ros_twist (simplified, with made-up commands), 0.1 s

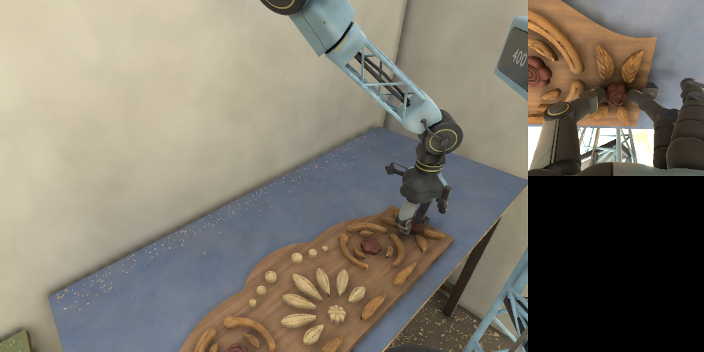R 164 -288 49, -2 -1 -100, -62 -78 2, 38, tips 0 -32 176, 30 111 168, 0 30 178, -30 110 168. Base. Camera 404 424 661, 19 -80 -56, -98 -21 -4

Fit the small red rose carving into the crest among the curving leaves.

twist: {linear: {x: 0.000, y: 0.000, z: 0.000}, angular: {x: 0.00, y: 0.00, z: 0.00}}
gripper: {position: 0.040}
thumb: {thumb_x: 0.000, thumb_y: 0.000, thumb_z: 0.000}
index: {index_x: 0.000, index_y: 0.000, index_z: 0.000}
middle: {middle_x: 0.000, middle_y: 0.000, middle_z: 0.000}
ring: {ring_x: 0.000, ring_y: 0.000, ring_z: 0.000}
cmd_vel: {linear: {x: 0.000, y: 0.000}, angular: {z: 0.00}}
